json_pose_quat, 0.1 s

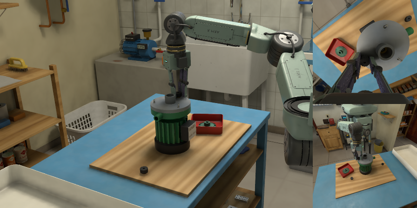R 688 -259 204, 0 0 -100, 62 79 0, 23. Base. Camera 170 943 676, 42 -83 -37, -90 -43 -6
{"arm": {"position": [0.688, -0.259, 0.204], "rotation": [0.001, -0.327, -0.945, 0.000], "gripper": 0.023}, "base": [0.000, 0.000, 0.000]}

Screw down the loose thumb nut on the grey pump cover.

{"arm": {"position": [0.688, -0.260, 0.204], "rotation": [0.001, -0.565, -0.825, 0.000], "gripper": 0.000}}
